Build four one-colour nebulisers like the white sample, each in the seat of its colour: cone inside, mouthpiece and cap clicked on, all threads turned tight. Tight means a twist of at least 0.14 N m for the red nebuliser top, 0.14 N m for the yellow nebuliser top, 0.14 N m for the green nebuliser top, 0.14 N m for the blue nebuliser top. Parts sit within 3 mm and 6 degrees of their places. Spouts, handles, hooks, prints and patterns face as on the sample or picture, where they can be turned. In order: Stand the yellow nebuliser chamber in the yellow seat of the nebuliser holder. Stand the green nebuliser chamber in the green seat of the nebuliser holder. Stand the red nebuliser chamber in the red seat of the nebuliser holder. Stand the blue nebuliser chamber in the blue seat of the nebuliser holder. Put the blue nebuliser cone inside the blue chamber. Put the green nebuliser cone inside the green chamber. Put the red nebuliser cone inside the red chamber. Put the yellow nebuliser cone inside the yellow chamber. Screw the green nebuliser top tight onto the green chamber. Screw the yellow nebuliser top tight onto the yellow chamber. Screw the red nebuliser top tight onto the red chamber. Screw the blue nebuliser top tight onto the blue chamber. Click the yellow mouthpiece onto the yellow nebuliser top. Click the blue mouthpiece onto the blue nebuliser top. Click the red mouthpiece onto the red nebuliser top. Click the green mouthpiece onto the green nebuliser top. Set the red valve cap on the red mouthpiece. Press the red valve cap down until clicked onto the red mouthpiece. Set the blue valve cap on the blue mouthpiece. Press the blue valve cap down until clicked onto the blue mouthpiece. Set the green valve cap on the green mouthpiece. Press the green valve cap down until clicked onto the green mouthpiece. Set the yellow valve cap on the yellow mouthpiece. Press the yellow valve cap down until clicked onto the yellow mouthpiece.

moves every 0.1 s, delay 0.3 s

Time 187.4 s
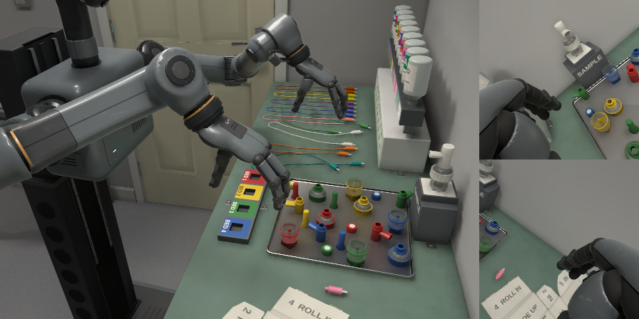C532 R501603393499600500595501470096t517487622i529606624m506607625r482607621e397578363 L548619499500600499405500530096t517513622i529394623m506393625r482393621e491619576

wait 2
Lr501511502
Lr504542495
Lr505563468
Lr504553450
Lr501526456
Lr500505477
Lr500501492
Lr500500495
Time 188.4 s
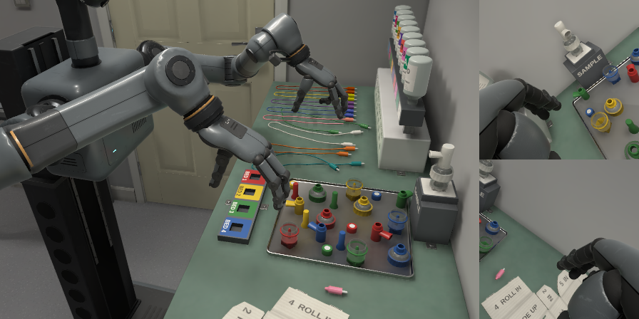C532 R501603393499600500595501470096t517487622i529606624m506607625r482607621e397578363 L548619499500600499405500530096t517513622i529394623m506393625r487456593e491619576

R500499500 Lr500499496
R500498500
R500495500e500495500 Le498498501
R500493500e499492500
R500491501e499490500 L499501500e496494503
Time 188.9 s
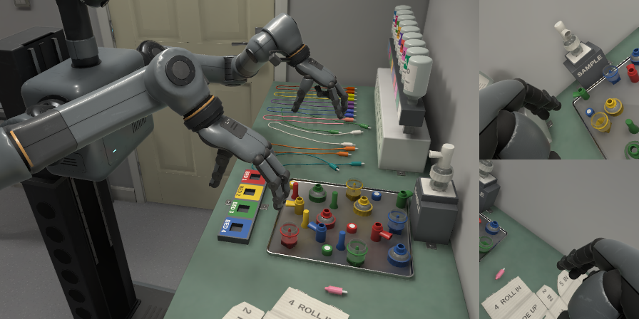C532 R501603393499600500595501470096t517487622i529606624m506607625r482607621e397578363 L548619499500600499405500530096t517513622i529394623m506393625r487460567e491619576

R499490501e500489500 Le496494504
R500488500e500487500 Le495493504
R500486500e500486500 Le495492503
R500483500e500484500 Le494490504
R499482500e500482500 Le494490504
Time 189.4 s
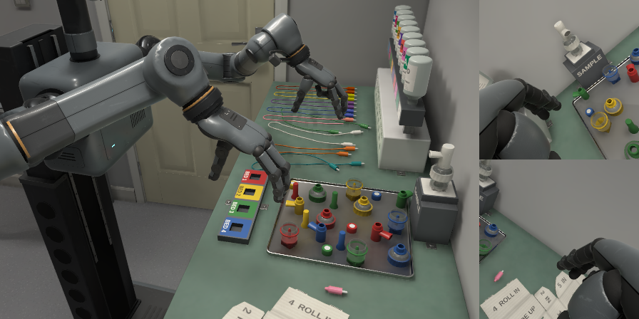C532 R500598394499600500595501470096t517487622i529606624m506607625r482607621e397572363 L548619499500600499405500530096t517513622i529394623m506393625r487460567e489616578

R500481500e499481500 Le493489504
R500481500e500480500 Le493488504
R500480500e500479500 Le493487504
R500479500e500479500 Le493487504
R500478500e500479500 Le493487504
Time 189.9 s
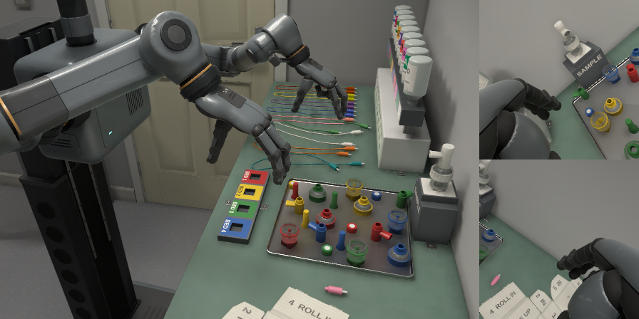C532 R501588393499600500595501470096t517487622i529606624m506607625r482607621e397562363 L548619499500600499405500530096t517513622i529394623m506393625r487460567e485610579

R500478500e500479500 Le493487503
R500477500e500479500 Le493487503
R500478500e500480500 Le493487503
R500478500e500480500 Le493487503
R500479500e500480500 Le493486502
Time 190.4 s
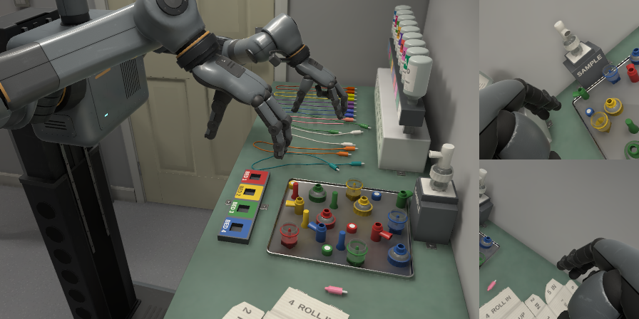C532 R501578393499600500595501470096t517487622i529606624m506607625r482607621e397553363 L548619499500600499405500530096t517513622i529394623m506393625r487460567e482604581

R500480500e499479500 L499500501e493486502
R499481501e499479500 Le494486502
R499482501e499480500 Le494486501
R500484500e499482500 Le495487501
R500486500e500484500 L500500500e496489501
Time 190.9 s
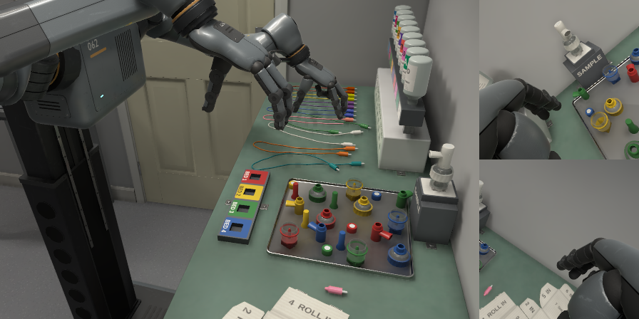C532 R501565393499600500595501470096t517487622i529606624m506607625r482607621e397539363 L548619499500600499405500530096t517513622i529394623m506393625r487460567e478595582

R500488500e500487500 Le497492500
R500489500e500489500 Le497493500
R500491500e500492500 Le498494500
R500493500e500493500 L499499500
R500495500
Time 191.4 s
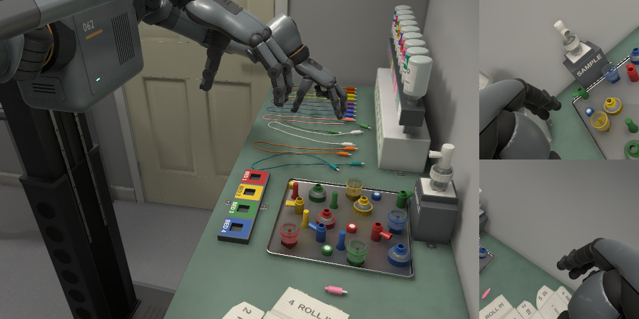C532 R500558394499600500595501470096t517487622i529606624m506607625r482607621e397532363 L548619499500600500405500530096t517513622i529394623m506393625r487460567e476590582

L500499500
hold
hold
hold
B501500498
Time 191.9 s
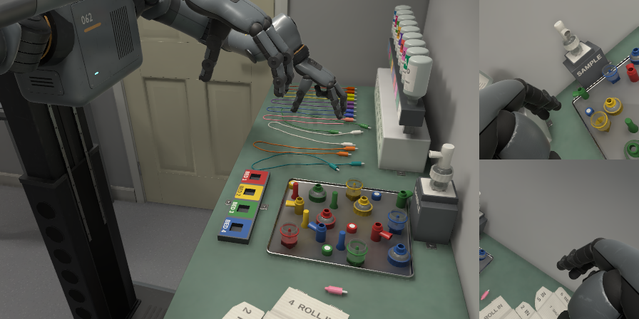C532 R501555394499600500595501470096t517487622i529606624m506607625r482607621e397529363 L548619499500600499405500530096t517513622i529394623m506393625r487460567e475588582

B504500488
B510500471
R500500498 L501500498 B516499453
R501501495 B521499441
L501501495 B524499435
R500501497 B525499435
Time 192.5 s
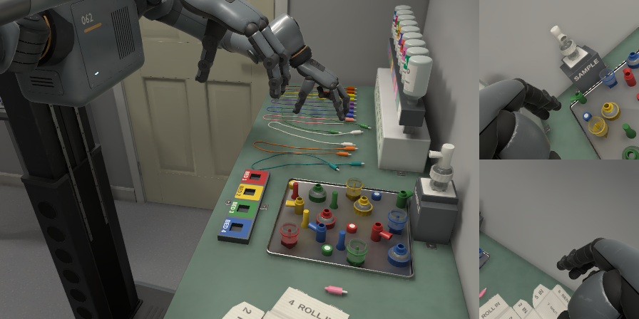C532 R498554390499600500594501467096t517487622i529606624m506607625r482607621e394529362 L549618493500600499406501533096t517513622i529394623m506393625r487460567e480588579

L500500499500501500500 B523499437
L499499501 B519499446
B515499459
L499498503 B509500477
R500499502 L500499503
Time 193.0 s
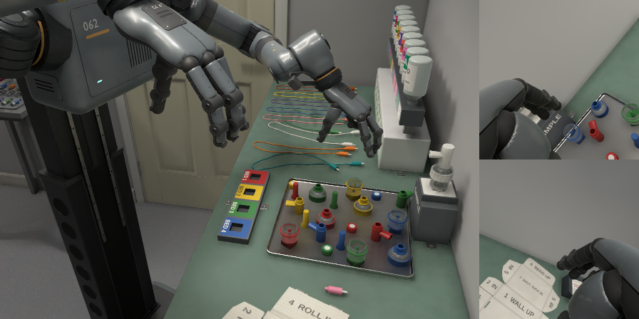C532 R484555362499600501584501446096t517487622i529606624m506607625r482607621e375529361 L557619451500600499416500555096t517513622i529394623m506393625r487460567e510588551

R501499503 L500500504500499500500
hold
hold
hold
hold
